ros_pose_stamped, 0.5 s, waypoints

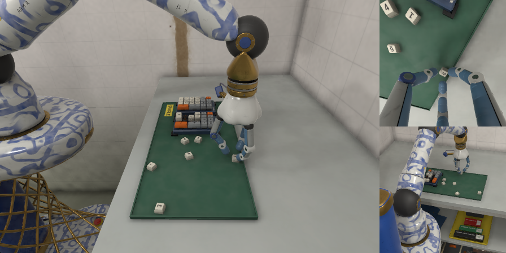R 641 -81 37, 0 -1 -100, 99 -12 0, 26, tips 0 -21 147, 18 10 147, -18 10 147. Base. Camera 554 -497 372, -4 84 -54, 100 3 -3
pose: {position: {x: 0.6412, y: -0.0809, z: 0.0371}, orientation: {x: 0.747, y: 0.664, z: -0.005, w: 0.001}}
gripper: {position: 0.0255}
thumb: {thumb_x: 0.0000, thumb_y: -0.0207, thumb_z: 0.1465}
index: {index_x: 0.0178, index_y: 0.0104, index_z: 0.1468}
middle: {middle_x: -0.0182, middle_y: 0.0105, middle_z: 0.1467}
base: {forward: 0.0000, left: 0.0000, turn_left: 0.000}

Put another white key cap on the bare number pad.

pose: {position: {x: 0.6404, y: -0.0810, z: 0.0235}, orientation: {x: 0.747, y: 0.664, z: -0.004, w: 0.002}}
gripper: {position: 0.0257}
thumb: {thumb_x: 0.0000, thumb_y: -0.0208, thumb_z: 0.1468}
index: {index_x: 0.0177, index_y: 0.0110, index_z: 0.1468}
middle: {middle_x: -0.0182, middle_y: 0.0100, middle_z: 0.1468}
